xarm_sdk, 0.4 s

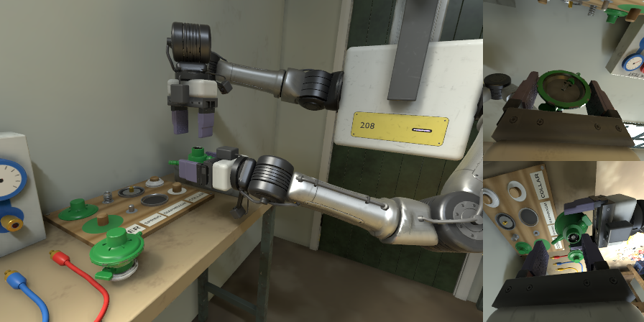R 452 -375 214, 0 0 -100, -5 100 0, 58. L 457 -355 140, 5 -100 0, 100 5 0, 78. Base. Camera 842 -6 294, -82 -51 -27, -53 84 4
right.set_servo_cartesian([451.9, -375.3, 214.3, -179.9, 0.1, -177.2])
right.set_gripper_position(525)
left.set_servo_cartesian([456.9, -354.9, 140.1, 173.2, 89.8, 86.0])
left.set_gripper_position(708)
base.move(0.0, 0.0, 0.0)

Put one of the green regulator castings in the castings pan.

right.set_servo_cartesian([456.6, -356.8, 181.5, -180.2, 0.2, -177.1])
left.set_servo_cartesian([456.9, -355.0, 140.5, 169.6, 89.9, 82.4])
left.set_gripper_position(618)
